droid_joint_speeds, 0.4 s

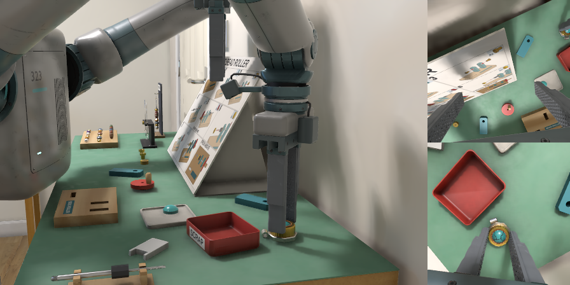R joints 122 32 -124 114 -70 66 96, 541 -162 28, 0 0 -100, 44 90 0, 36. L joints 120 29 -82 115 124 -98 91, 433 88 235, 0 0 -100, 0 -100 0, 128. Torso joints 576. Camera 468 -824 275, -5 98 -19, 100 5 0

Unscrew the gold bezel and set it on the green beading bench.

[-0.18, 0.08, 0.26, 0.00, -0.12, 0.20, -2.00, 1.00, 0.00, 0.00, 0.00, -0.01, 0.00, 0.00, 0.00, 0.00, -0.002]
